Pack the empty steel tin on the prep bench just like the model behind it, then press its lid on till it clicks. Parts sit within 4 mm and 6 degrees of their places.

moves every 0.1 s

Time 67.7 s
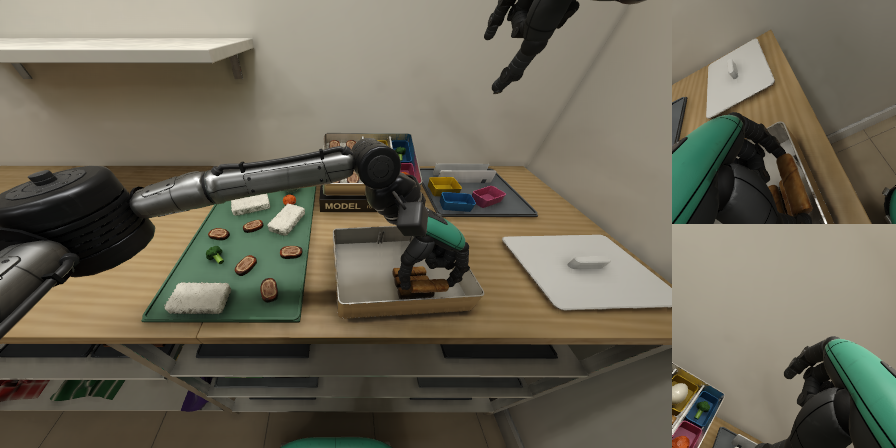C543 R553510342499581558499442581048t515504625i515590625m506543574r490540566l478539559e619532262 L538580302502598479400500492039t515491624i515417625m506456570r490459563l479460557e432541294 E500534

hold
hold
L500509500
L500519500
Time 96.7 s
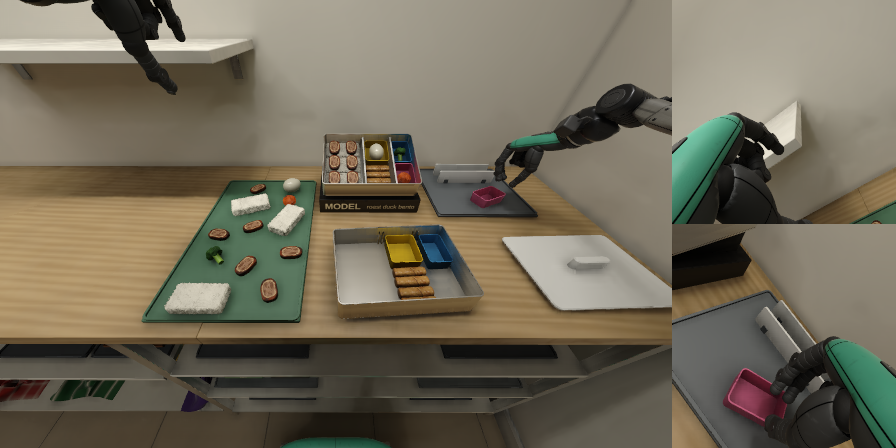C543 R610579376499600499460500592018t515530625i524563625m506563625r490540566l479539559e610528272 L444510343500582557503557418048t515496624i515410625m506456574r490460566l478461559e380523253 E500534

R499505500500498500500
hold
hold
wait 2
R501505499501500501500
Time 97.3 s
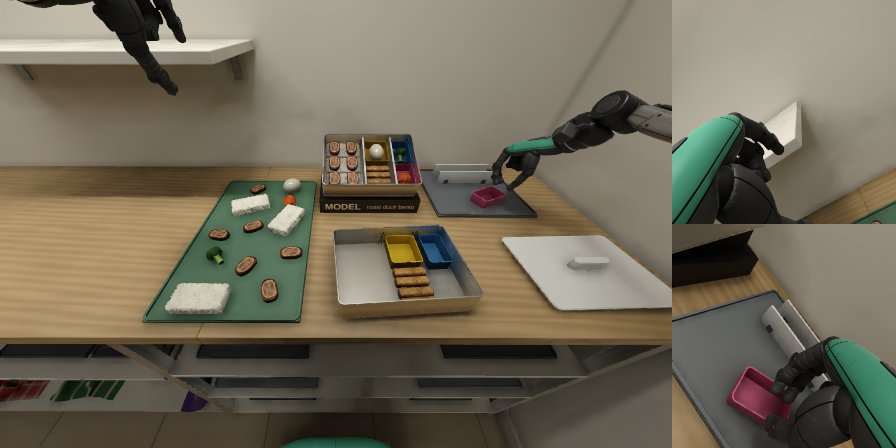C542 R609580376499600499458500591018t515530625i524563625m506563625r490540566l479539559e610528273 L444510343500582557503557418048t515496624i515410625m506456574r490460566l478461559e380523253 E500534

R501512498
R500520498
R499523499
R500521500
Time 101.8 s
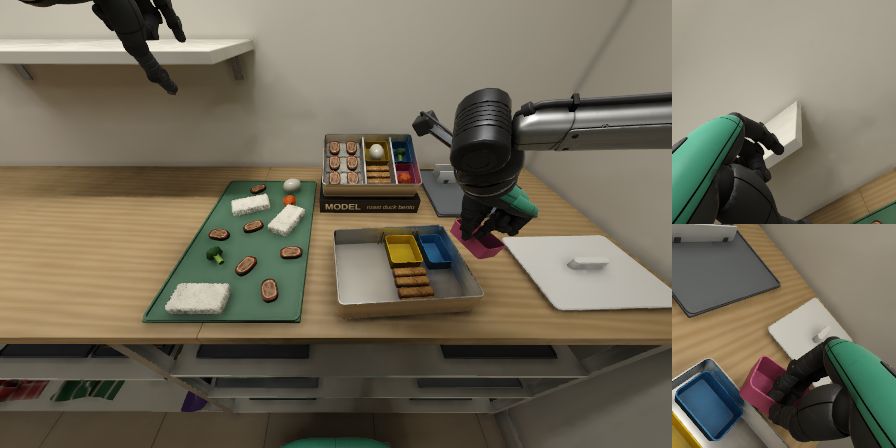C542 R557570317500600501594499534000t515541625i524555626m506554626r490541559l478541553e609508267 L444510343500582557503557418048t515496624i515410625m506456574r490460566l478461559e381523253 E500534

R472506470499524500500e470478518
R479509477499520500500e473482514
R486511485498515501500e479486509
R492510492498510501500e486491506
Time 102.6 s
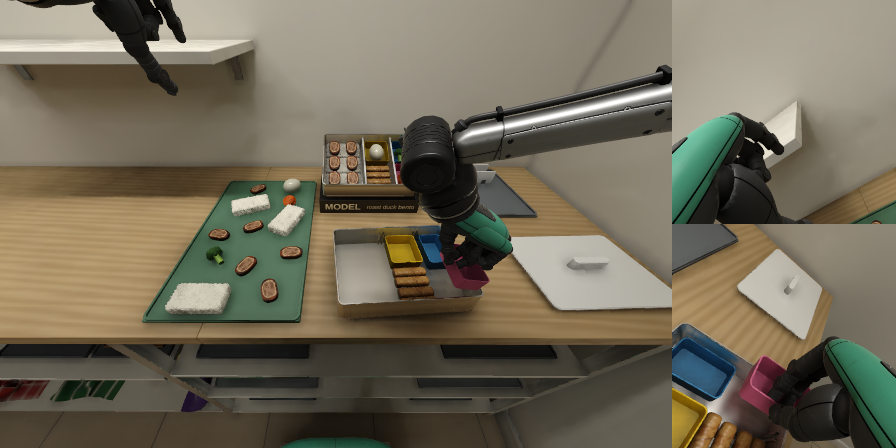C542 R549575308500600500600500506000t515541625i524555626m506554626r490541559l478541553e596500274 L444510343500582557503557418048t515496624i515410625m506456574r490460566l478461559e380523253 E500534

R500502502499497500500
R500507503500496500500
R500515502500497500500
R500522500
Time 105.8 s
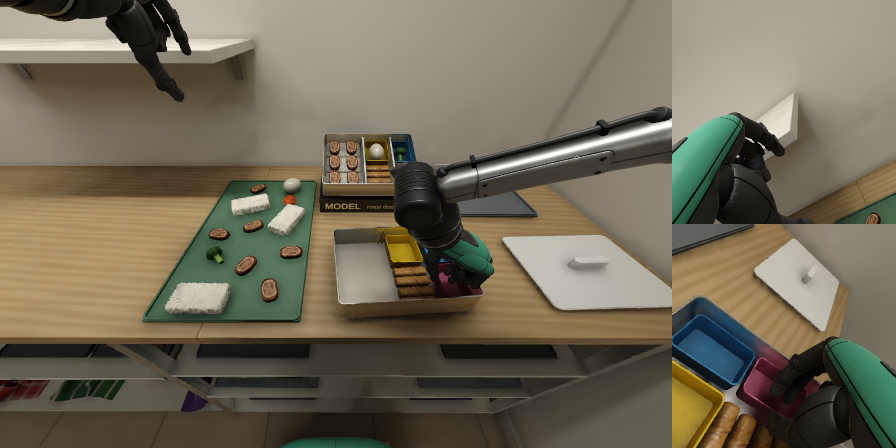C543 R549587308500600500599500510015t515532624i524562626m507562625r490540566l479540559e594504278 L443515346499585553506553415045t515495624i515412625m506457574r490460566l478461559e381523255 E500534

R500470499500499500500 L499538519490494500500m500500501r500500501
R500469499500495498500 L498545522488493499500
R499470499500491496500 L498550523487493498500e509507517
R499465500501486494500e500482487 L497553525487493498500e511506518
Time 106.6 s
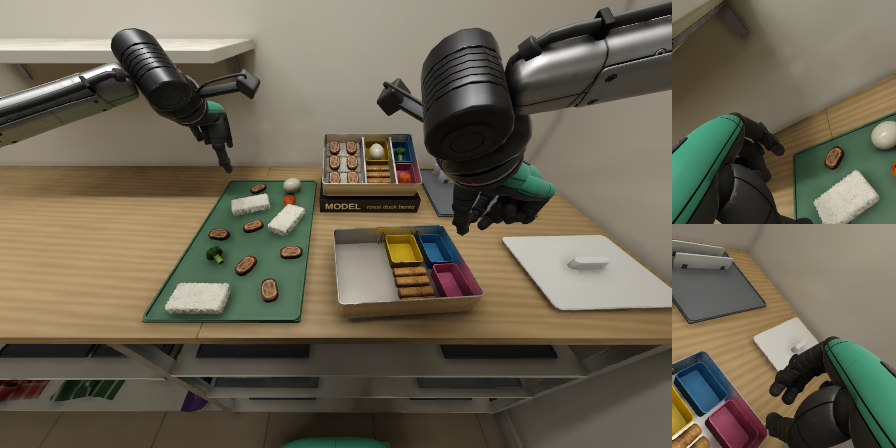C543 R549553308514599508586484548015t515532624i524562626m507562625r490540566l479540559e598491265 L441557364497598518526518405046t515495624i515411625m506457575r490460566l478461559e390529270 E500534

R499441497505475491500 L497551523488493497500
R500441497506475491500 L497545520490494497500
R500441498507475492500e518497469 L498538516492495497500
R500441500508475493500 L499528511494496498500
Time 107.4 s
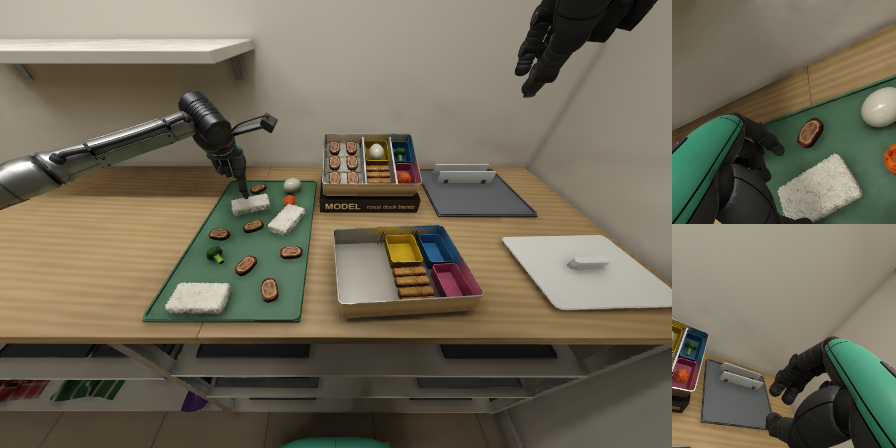C542 R550509318515590542530456585015t515532624i524562626m507562625r490540566l479540559e613497250 L440579372502600500537500407046t515495624i515411625m506457575r490460566l478461559e399536279 E500534

R511494553510476497500 L500499500500500500500
R510502549509479498500 L500499500
R508504542508482499500
R506506532506485500500
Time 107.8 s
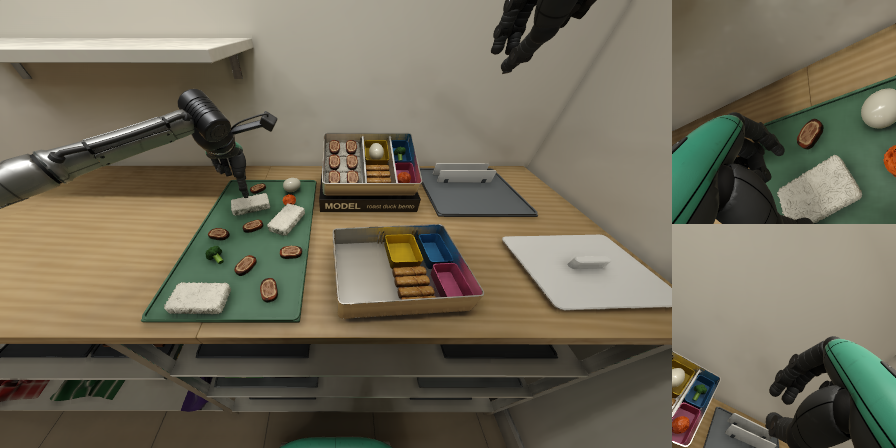C543 R553509337504584554504446584015t515532624i524562626m507562625r490540566l479540559e620509249 L440579372502600500537499407046t515495624i515411625m506457575r490460566l478461559e399536279 E500534

R504507523505489501500
R502505512503494501500
hold
hold
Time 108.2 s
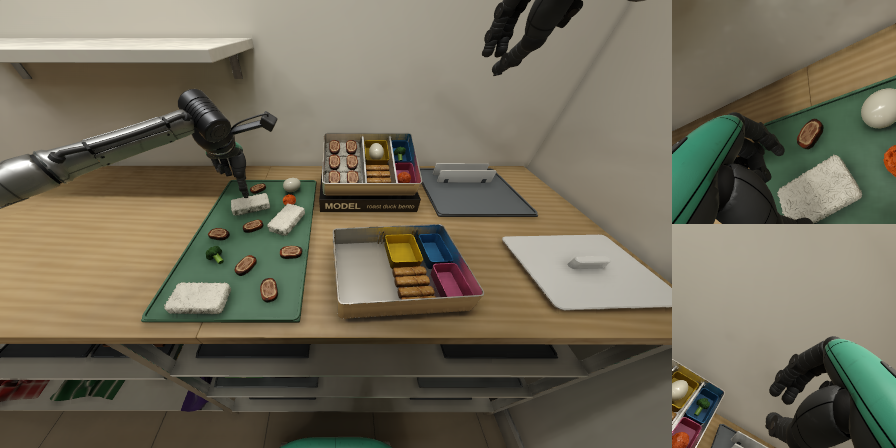C543 R554510341499582557498443582015t515532624i524562626m507562625r490540566l479540559e622513248 L440579372502600500537499407046t515495624i515411625m506457575r490460566l478461559e399536279 E500534

hold
hold
L501507499
L502514499501500501500
R500500500 L501519499
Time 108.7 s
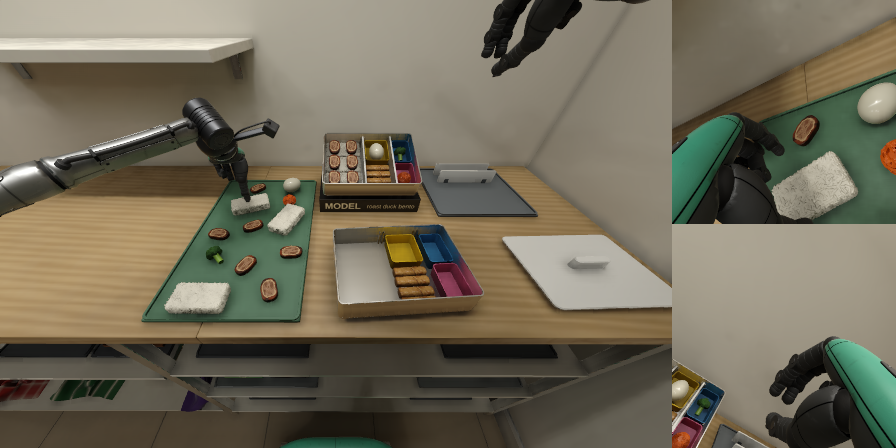C543 R554510341499582557498443582015t515532624i524562626m507562625r490540566l479540559e622514248 L440583372501600501537501407046t515495624i515411625m506457575r490460566l478461559e399537279 E500534

L500520500e500504500
L500521499
L500519500
L500515500
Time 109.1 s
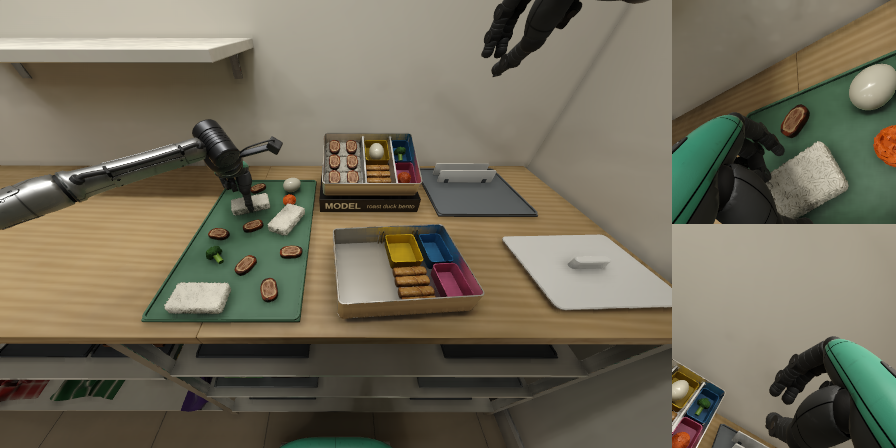C543 R554510341499582557498443582015t515532624i524562626m507562625r490540566l479540559e622514248 L440591372501600501537501407046t515495624i515411625m506457575r490460566l478461559e399539279 E500534

L500511500
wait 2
L500499500
hold
Lt500498500i500503500
Lt500496500i500505500
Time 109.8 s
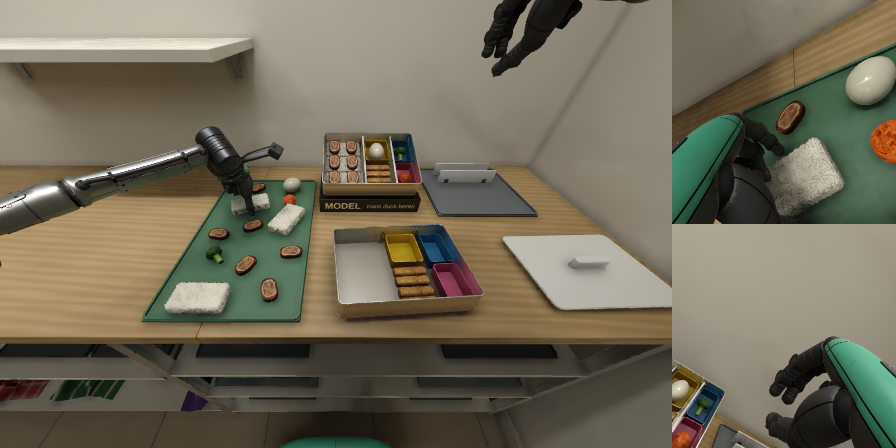C543 R554510341499582557498443582015t515532624i524562626m507562625r490540566l479540559e622514248 L440593372501600501537501407046t515495624i515412625m506457575r490460566l478461559e400540279 E500534

Lt500496500
Lt500496500i500505500
Lt500496500i500505500
Lt500496500i500505500
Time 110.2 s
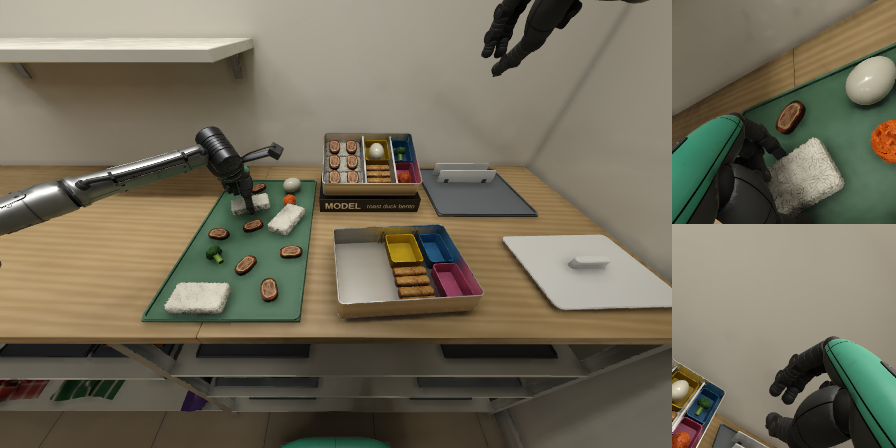C543 R554510341499582557498443582015t515532624i524562626m507562625r490540566l479540559e622514248 L440593372501600501537501407037t515490624i515418625m506457575r490460566l478461559e400540279 E500534

Lt500496500i500505500
Lt500497500i500505500
Lt500501500i500501500
Lt500496500i500504500m500500498r500500498l500500499
Lm500500497r500500497l500500498
Lt500494500i500505500m500500497
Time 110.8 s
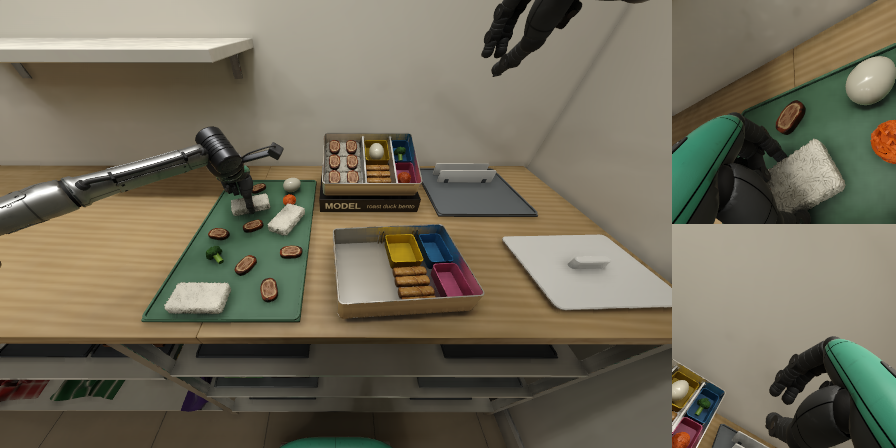C543 R554510341499582557498443582015t515532624i524562626m507562625r490540566l479540559e622514248 L440593372501600501537501407033t515488625i515422626m506456573r490460565l478461558e400540279 E500534

Li501505499m500500497r500500497l501500498
Lm500500497l501499498
Lm500500497r500499498
L500499499r500499498
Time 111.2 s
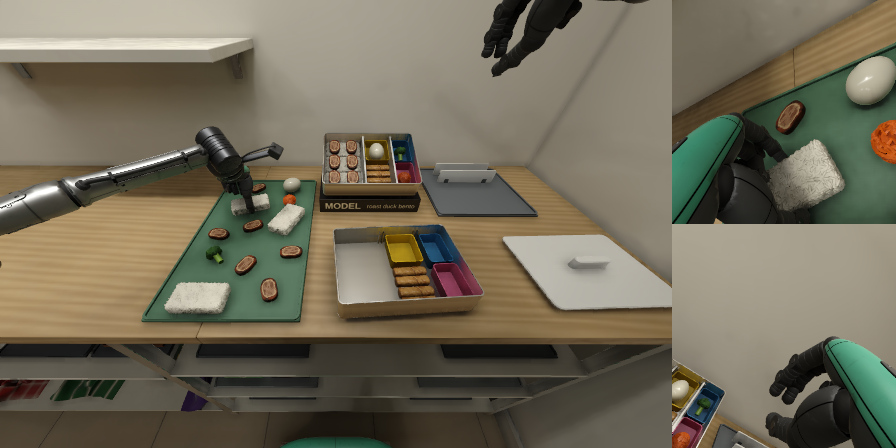C543 R554510341499582557498443582015t515532624i524562626m507562625r490540566l479540559e622514248 L440593372501600501537501407032t515487625i515423625m506456569r490459562l479460556e400540279 E500534

L500494500
L500487500499500500500
L500478500
L500473500
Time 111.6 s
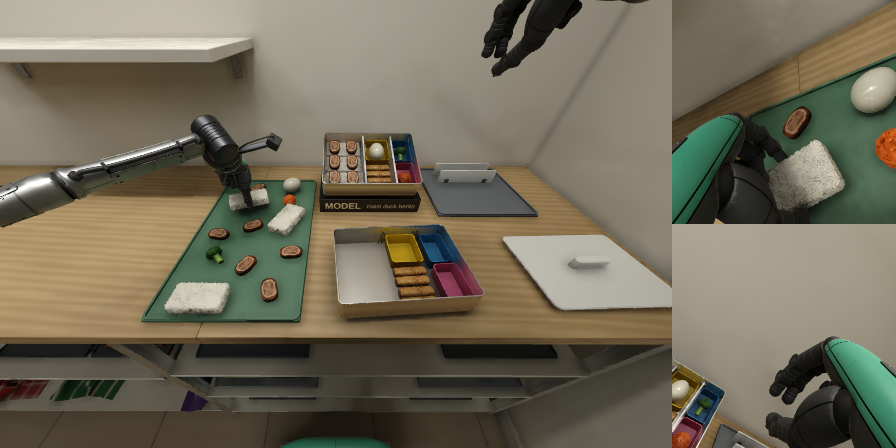C543 R554510341499582557498443582015t515532624i524562626m507562625r490540566l479540559e622514248 L440587372501600500537500407031t515486625i515423625m506456568r490459561l479459556e400539279 E500534

L500471500
L502474499499500499500
L510484493499501500500
L521492487500503500500t501495499i500504500l500500499e501494501
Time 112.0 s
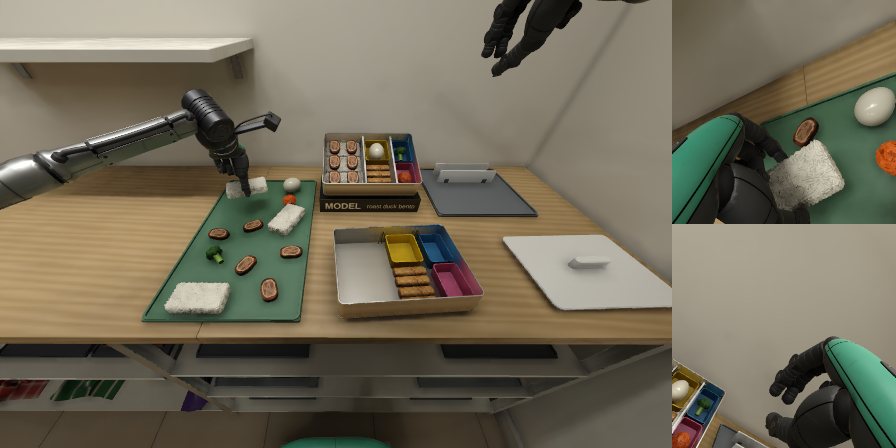C543 R554510341499582557498443582015t515532624i524562626m507562625r490540566l479540559e622514248 L443579370501600499536499407031t515486625i515424625m506456568r490459561l479459555e400536279 E500534

L533498479500504500500e501496500
L541499473500505500500e503498502
L548499467500506500500e507499505
L553500464499506500500e510499508
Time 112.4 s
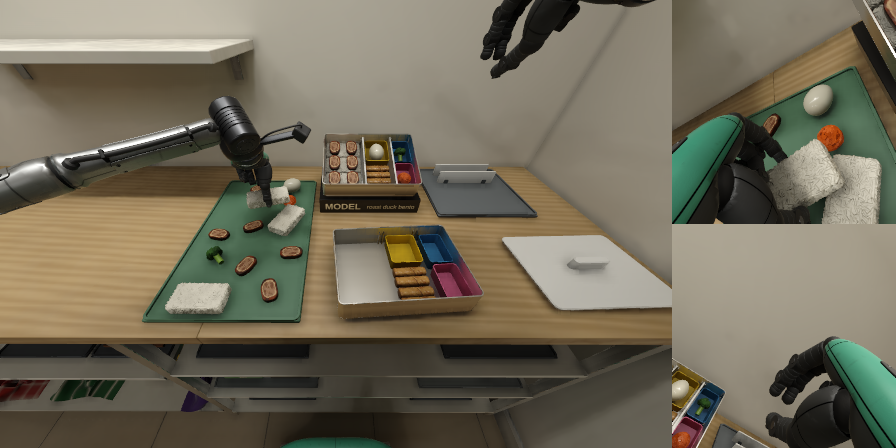C542 R554511342499582557498443582015t515532624i524562626m507562625r490540566l479540559e622514248 L461579359501600500529499404030t516485624i515423625m506456568r490459561l479459555e401535280 E500534

L555499463499506500500e514499510
L555500463499507500500e518500512
L555498464500507499500e521498513
L555499463500506499500e526499515
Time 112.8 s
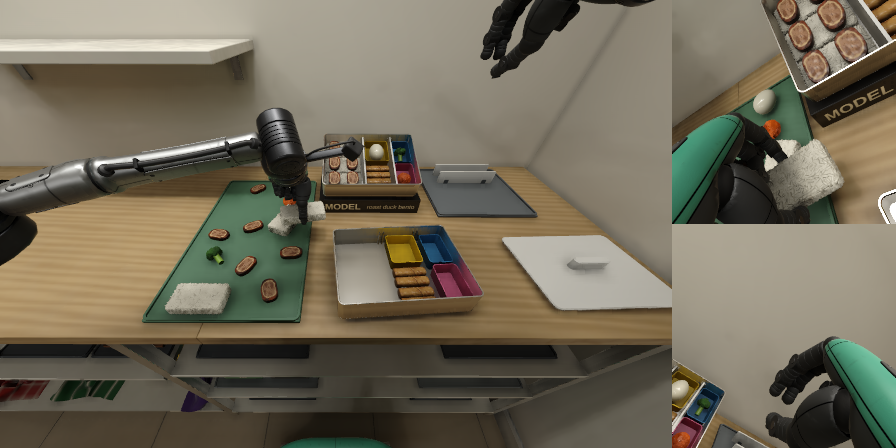C543 R554511342499582557498443582015t515532624i524562626m507562625r490540566l479540559e622514248 L483579345501600499520499402030t516485624i515424625m506456568r490459560l479459555e408535285 E500534

L554499463500506500500e531499516
L553499465499507500500e533499515
L547499469499506500500e533499513
L541499473500505499500e529499510
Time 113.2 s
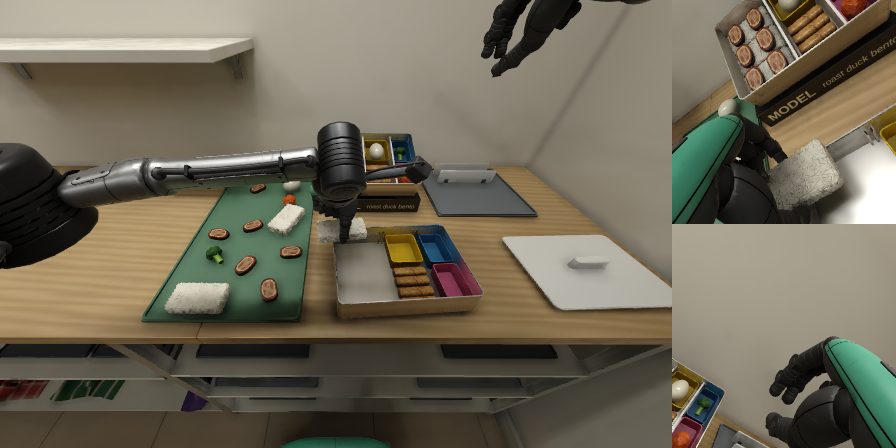C543 R554510341499582557498443582015t515532624i524562626m507562625r490540566l479540559e622514248 L504578331500600499512499401030t516485624i515424625m506456568r490459560l479459555e421534291 E500534

L531500479500504499500
L522500485
L511500492499501500500
hold
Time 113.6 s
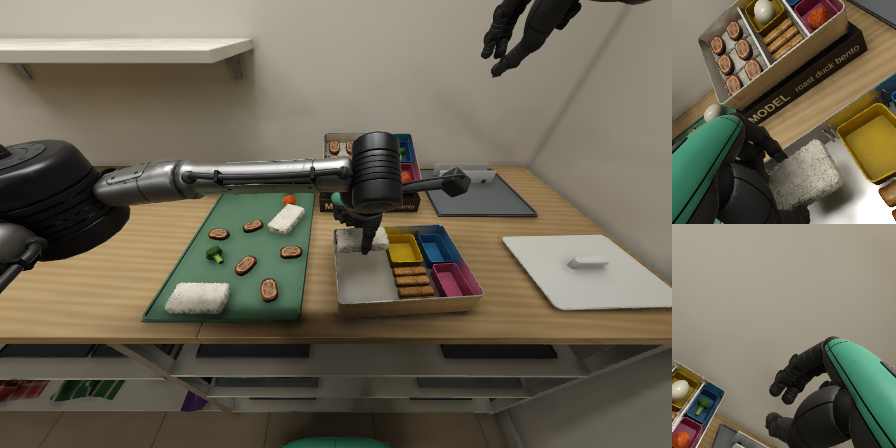C543 R554510341499582557498443582015t515532624i524562626m507562625r490540566l479540559e622514248 L512578326501600499509499400030t516485624i515424625m506456568r490459560l479459555e429534293 E500534

hold
hold
L500503500502500500500
L501508501
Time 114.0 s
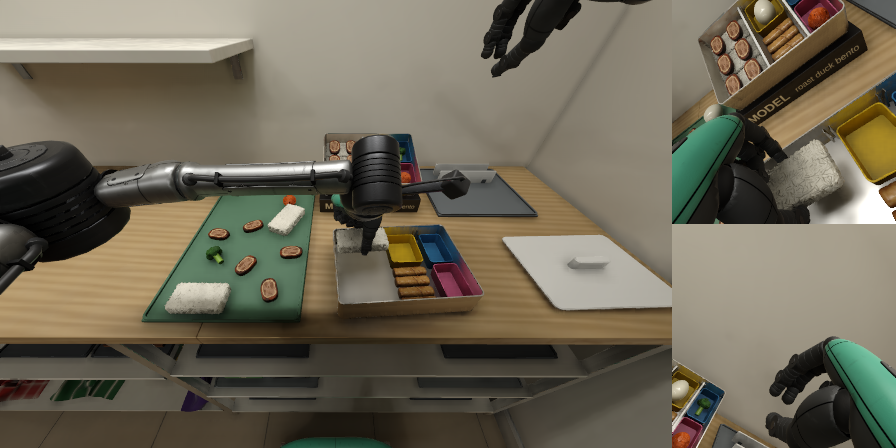C543 R554510341499582557498443582015t515532624i524562626m507562625r490540566l479540559e622514248 L512580326501600500509500400030t516485624i515424625m506456568r490459560l479459555e429534293 E500534

L501516500502500500500
L500522500t499497500i500504500
L500526500
L500525500
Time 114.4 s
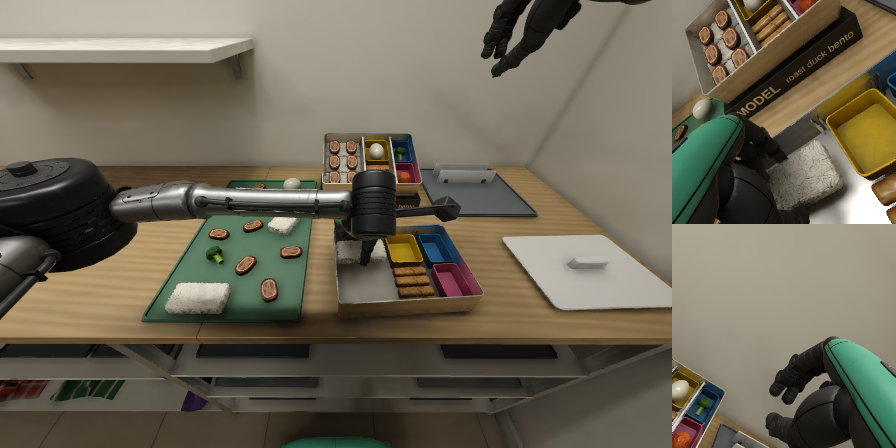C543 R554510341499582557498443582015t515532624i524562626m507562625r490540566l479540559e622514248 L512589326501600501509501400030t515485624i515424626m506456568r490459560l479459555e429539293 E500534

L500520500t500495500i501505499e501506500
L500514500t500496500i500504500
L500506500t500499500i500501500
Lt500501500i500499500
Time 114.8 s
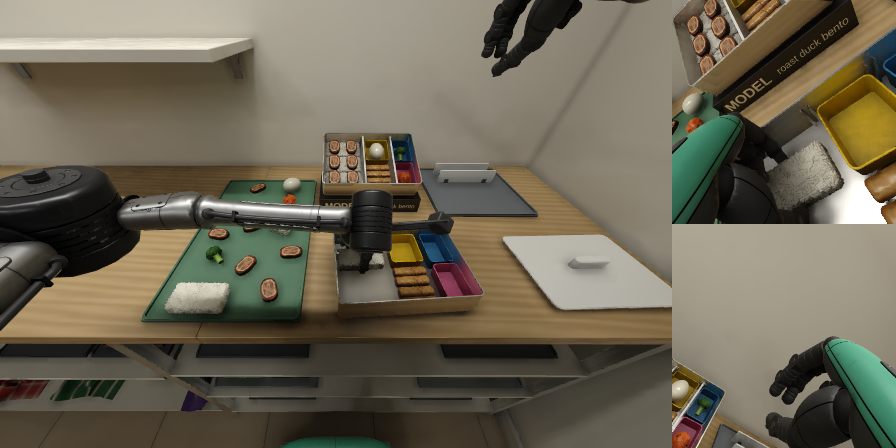C543 R554510341499582557498443582015t515532624i524562626m507562625r490540566l479540559e622514248 L512594326501600501509501400031t515486624i515424626m506456568r490459560l479459555e429541293 E500534

Lt500502500i500498500
Lt500502500i500498500
Lt500503500i500497500
Lt500505500i500493500m500500501r500500501l500500501
Lt500506500i500493500m500500503r500500502l500500502
Lt500503500m500500504r500501504
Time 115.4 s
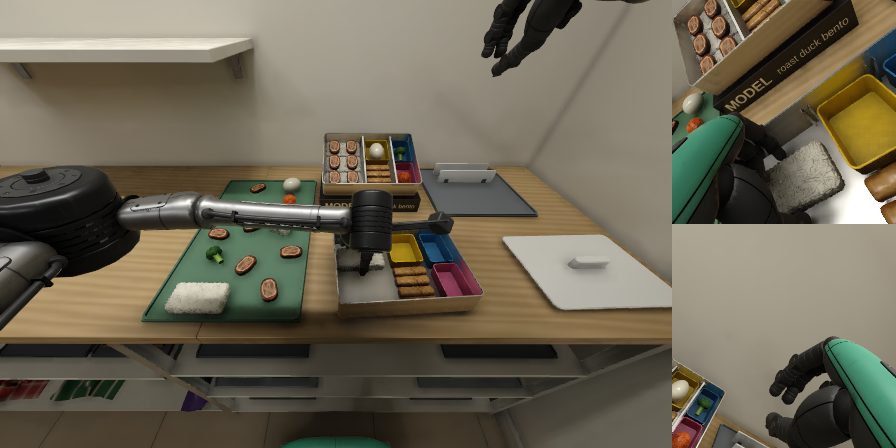C543 R554510341499582557498443582015t515532624i524562626m507562625r490540566l479540559e622514248 L512594326501600501509501400040t515491624i515416626m506457569r490459561l478459556e429541293 E500534

Lm500500504l500500502
Lm500500503r500500502l500500502
Lr500500502
hold
Ll500501501
Ll501501501
hold
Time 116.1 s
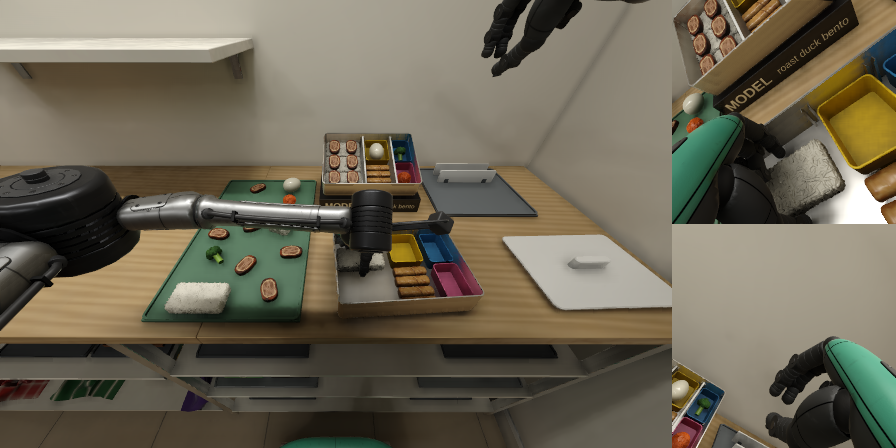C543 R554510341499582557498443582015t515532624i524562626m507562625r490540566l479540559e622514248 L512594326501600501509501400041t515492624i515415626m506457574r490460566l479460559e429541293 E500534

L500494500
L500487500
L499478500499500500500
L499473500
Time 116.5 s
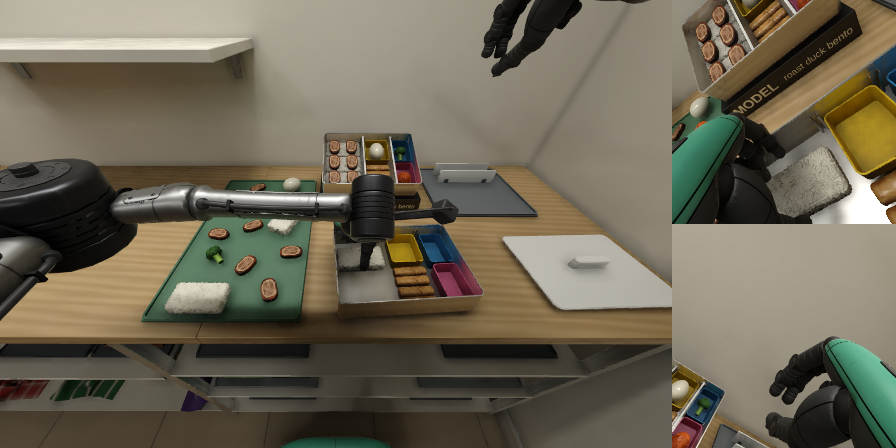C543 R554510341499582557498443582015t515532624i524562626m507562625r490540566l479540559e622514248 L512587326501600500509500400041t515492624i515415626m506457574r490460566l479460559e429539293 E500534

L500472500
L499474500499501501500
L494477502499505501500e492487498
L486481506500509502500
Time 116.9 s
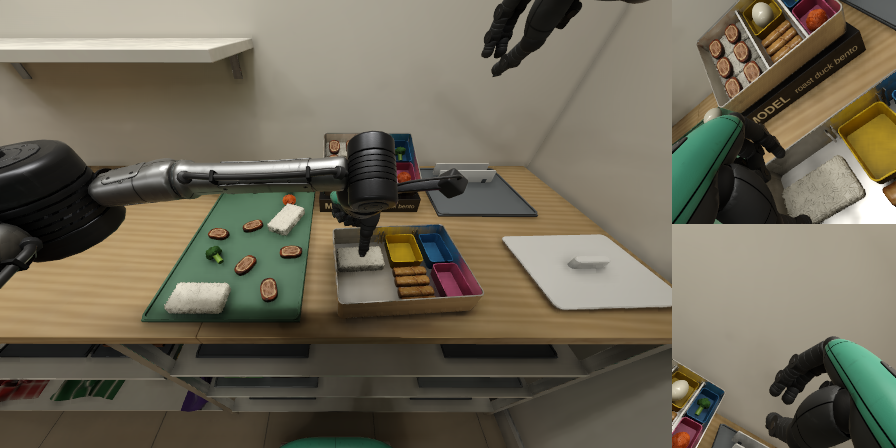C543 R554510341499582557498443582015t515532624i524562626m507562625r490540566l479540559e622514248 L511577327500600499504499400042t515492624i515415626m506457574r490460566l479460559e428534293 E500534

L474486511500514503500
L464491514500518503500
L455495517501521504500
L450497520501524504500e450501473
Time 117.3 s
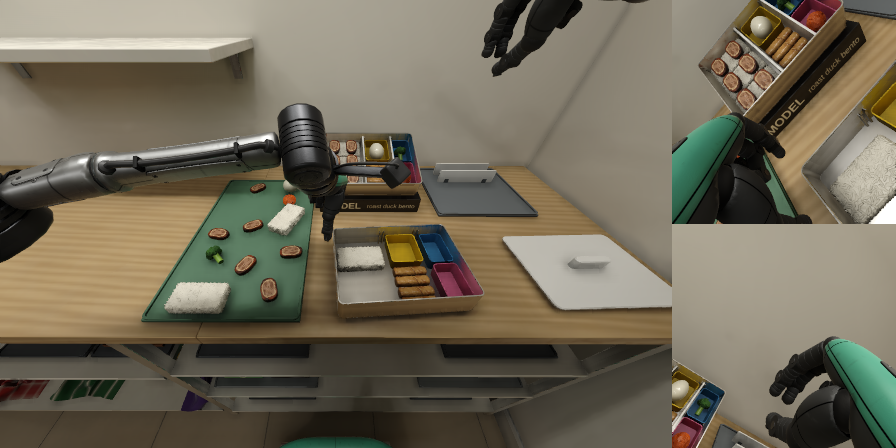C543 R554510341499582557498443582015t515532624i524562626m507562625r490540566l479540559e622514248 L495574333495600501478500402042t515492624i515415626m506457574r490460566l479460559e412533287 E500534

L447499521501525505500e451501469
L446499522502525505500e457502468
L446500521502525505500e464504469
L447499521503526504500
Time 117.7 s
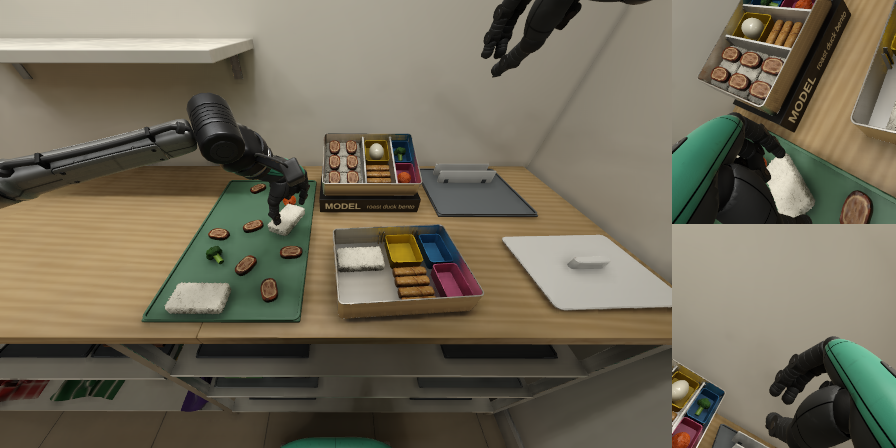C543 R554510342499582557498443582015t515532624i524562626m507562625r490540566l479540559e622514248 L473574342490599506445499417042t515492624i515415626m506457574r490460566l479460559e395534275 E500534

L448500521503525504500
L449501520503524503500
L456504517503522503500
L463507514503518503500
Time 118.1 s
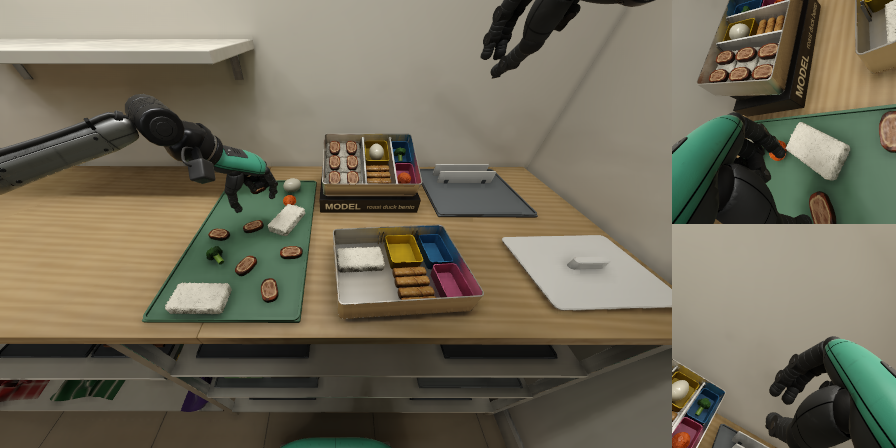C543 R554511342499582557498443582015t515532624i524562626m507562625r490540566l479540559e622514248 L453575350490599514421500439041t515492624i515415626m506457574r490460566l479460559e387536265 E500534

L475511510502514502500
L485511506501510501500
L493508502501506501500
hold
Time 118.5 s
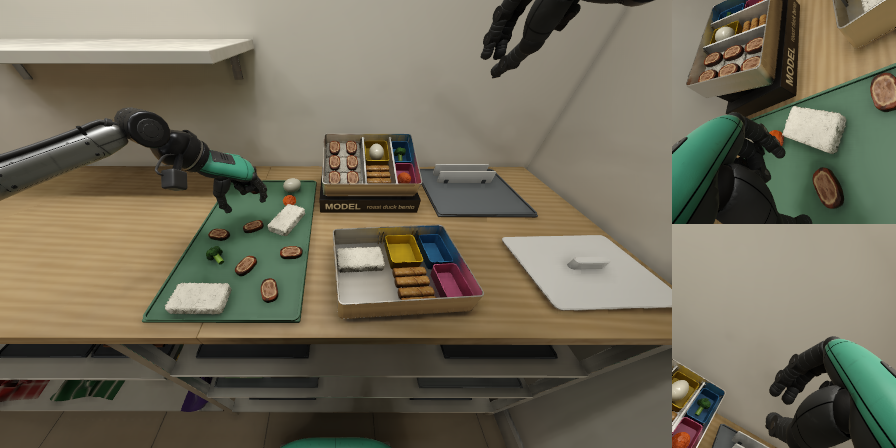C543 R554511342499582557498443582015t515532624i524562626m507562625r490540566l479540559e622514248 L447578352490598517414500449042t515492624i515415626m506457574r490460566l479460559e386538264 E500534

hold
hold
L501507499500500499500
L501514498500500498500
L500521498
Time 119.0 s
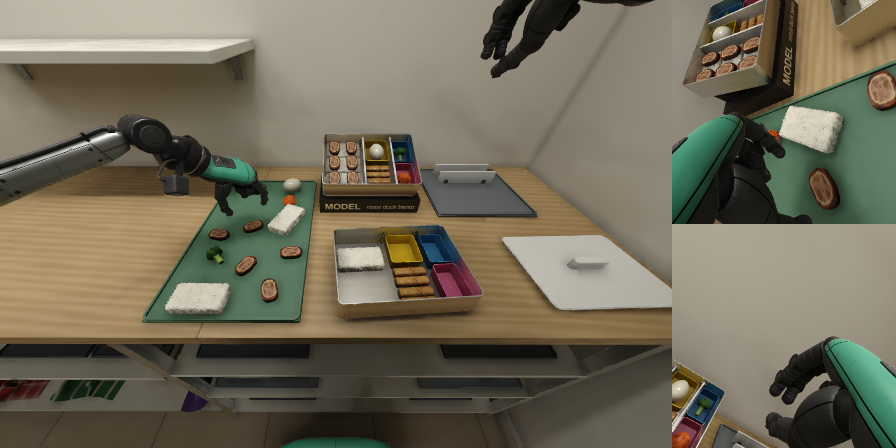C543 R554511342499582557498443582015t515532624i524562626m507562625r490540566l479540559e622514248 L448581352491598517414501449041t515492624i515415626m506457574r490460566l479460559e385540263 E500534

L500522499
L500524499e499504498
L500523500e499503498
L500518500
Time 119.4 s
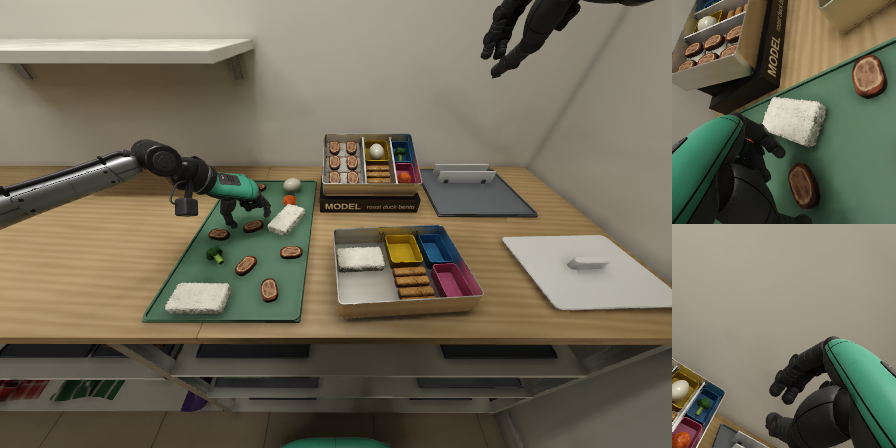C543 R554511342499582557498443582015t515532624i524562626m507562625r490540566l479540559e622514248 L447591351492598517414502449041t515492624i515415626m506457574r490460566l479460559e385542263 E500534

L501513500
L500507500
hold
hold
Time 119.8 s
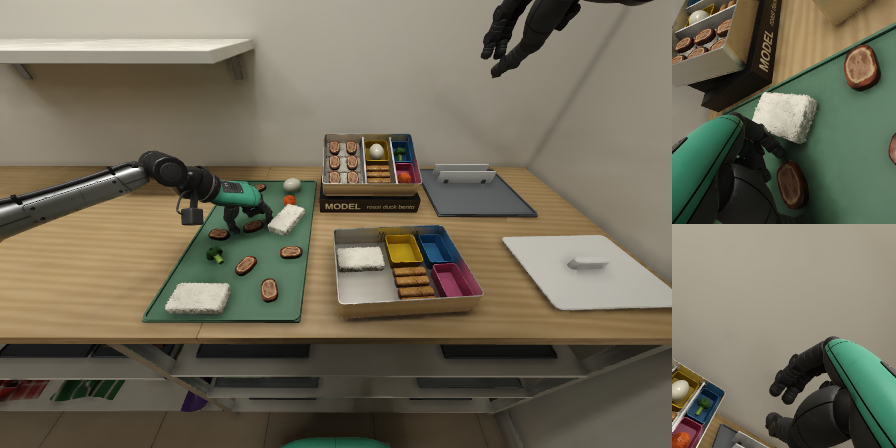C543 R554511342499582557498443582015t515532624i524562626m507562625r490540566l479540559e622514248 L447594351492598517414502449041t515492624i515415626m506457574r490460566l479460559e385543263 E500534

hold
Lt500496500i500503500
hold
Li500503500
Lt500496500i500504500
Li500504500
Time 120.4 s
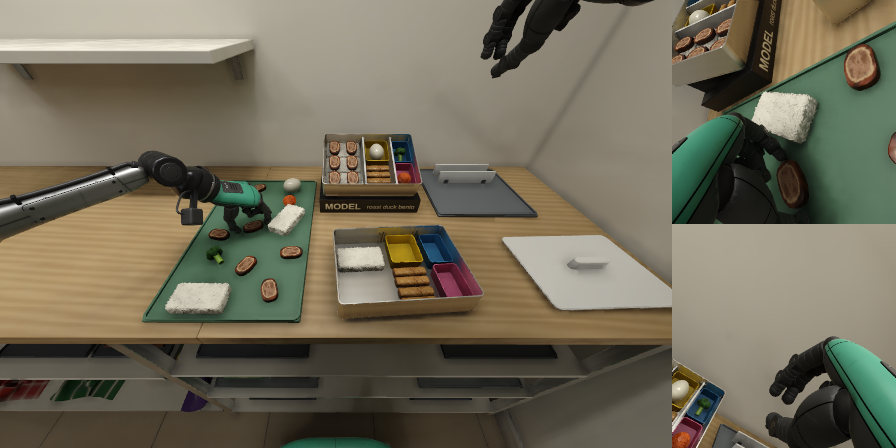C543 R554511342499582557498443582015t515532624i524562626m507562625r490540566l479540559e622514248 L447594351492598517414502449036t514489624i515419626m506457574r490460566l479460559e385543263 E500534

Lt500496500i500505500
Li500505500
Lt501496500i500506500
Lt501496500i500507500
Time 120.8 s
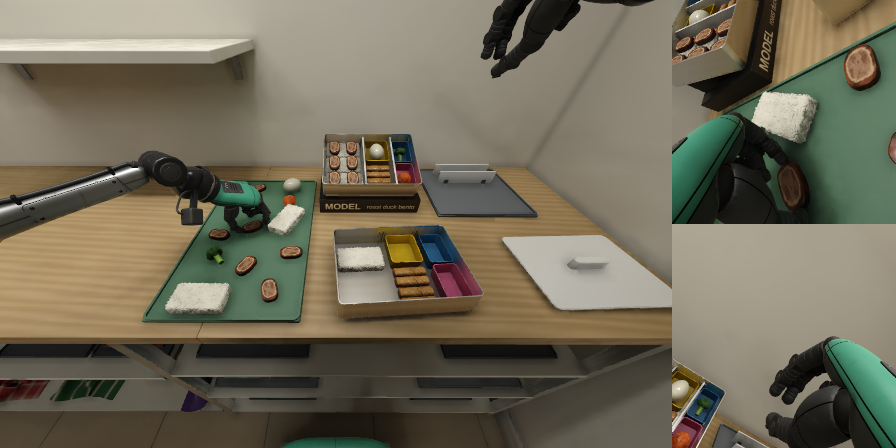C543 R554511342499582557498443582015t515532624i524562626m507562625r490540566l479540559e622514248 L447594351492598517414502449031t514486625i515424626m506457574r490460566l479460559e385543263 E500534

Lt501500500i500502500
Lt501498500i501503499m500500499r500500499
Ll500500499
Lt500496499i500504499m500500498r500499498
hold
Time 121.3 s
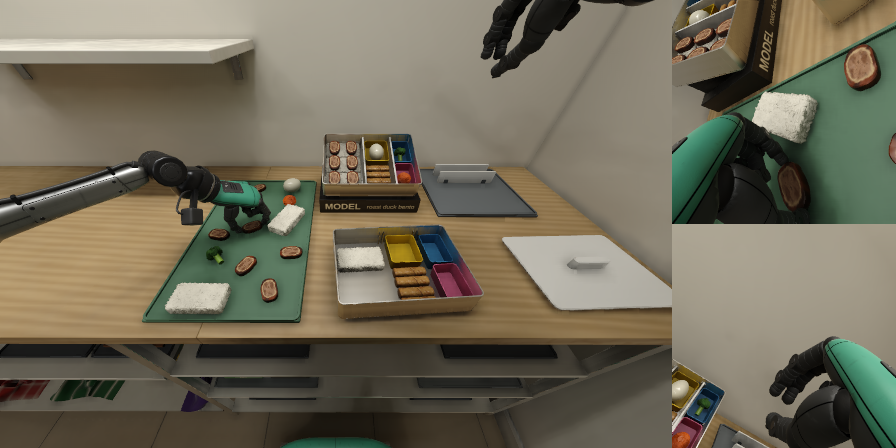C543 R554511342499582557498443582015t515532624i524562626m507562625r490540566l479540559e622514248 L447594351492598517414502449030t515487624i515426625m506457573r490460565l479460558e385543263 E500534

hold
L500493500
L500486500
L500477500
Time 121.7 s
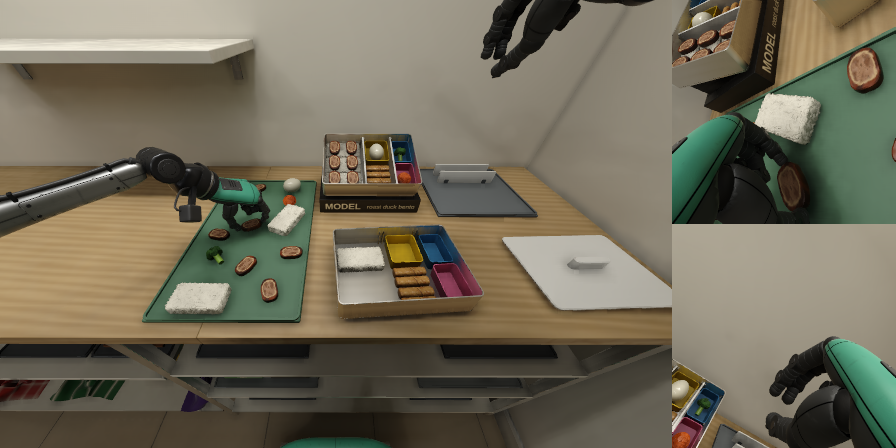C543 R554511342499582557498443582015t515532624i524562626m507562625r490540566l479540559e622514248 L447592351492598517414502449030t515486624i515426625m506457572r490459564l479460558e385542263 E500534

L501472500500499501500
L501470500
L502473499500499501500
L507477497500496500500
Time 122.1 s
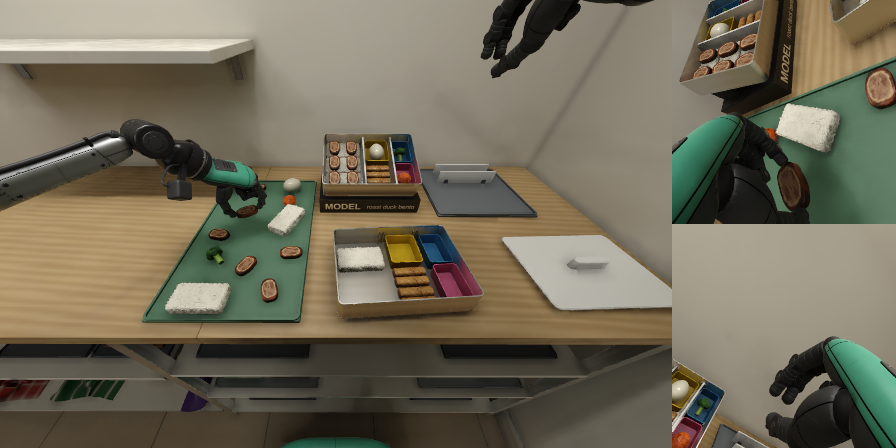C543 R554511342499582557498443582015t515532624i524562626m507562625r490540566l479540559e622514248 L448581351490598517415501448030t515486624i515426625m506457572r490459564l479460558e385539263 E500534

L516481495500491500500
L529487491500486500500e506490509
L541491486500482500500
L551495483500479500500
